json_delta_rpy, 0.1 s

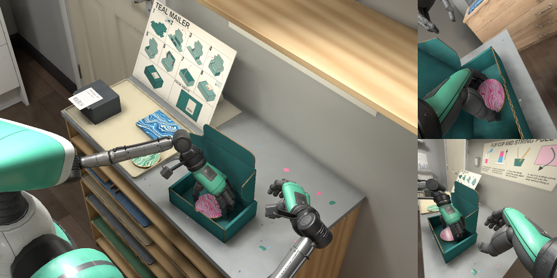R 598 -167 996, -5 57 -82, 77 54 33, 44, tips 15 17 124, 21 76 125, 4 76 125, -12 76 121, -28 78 109. L 556 18 842, 0 -1 -100, -27 96 -1, 88, tips 15 5 124, 21 -97 125, 4 -99 125, -13 -93 121, -27 -94 107. Base. Camera -104 -717 2083, 47 53 -70, 75 -66 1

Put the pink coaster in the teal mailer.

{"left": {"position": {"x": 0.1, "y": 0.1, "z": -1.3}, "grip": 0.76, "thumb": {"thumb_x": 0.0, "thumb_y": 4.0, "thumb_z": -1.0}, "index": {"index_x": 0.0, "index_y": -4.0, "index_z": -1.0}}}
